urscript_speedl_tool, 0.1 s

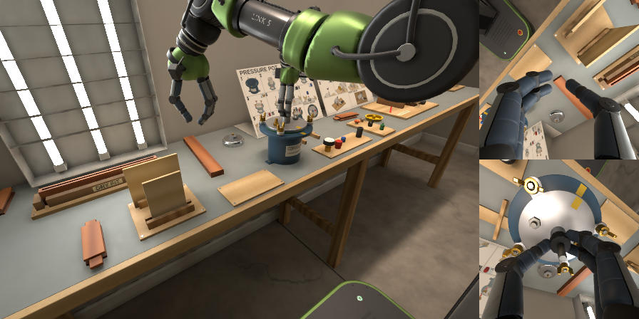R 147 252 750, -4 100 -8, -36 -9 -93, 19, tips 0 -19 144, 12 18 147, -12 16 146. L -113 185 534, 0 100 0, -97 0 25, 19, tips 0 18 145, 12 -18 147, -12 -17 147. Base. Camera 428, -2 50 87, 100 4 0

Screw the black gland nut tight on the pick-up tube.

speedl(in_tool([0.005, 0.000, 0.001, 0.02, -0.15, 1.62]), a=5) # right
rq_move(246) # right
set_thumb([0.000, 0.000, 0.000]) # right
set_index([0.000, 0.000, 0.000]) # right
set_middle([0.000, 0.000, 0.000]) # right
speedl(in_tool([0.000, 0.000, 0.000, 0.00, 0.00, 0.00]), a=5) # left
rq_move(217) # left
set_thumb([0.000, 0.000, 0.000]) # left
set_index([0.000, 0.000, 0.000]) # left
set_middle([0.000, 0.000, 0.000]) # left
set_base([0.000, 0.000, 0.00])
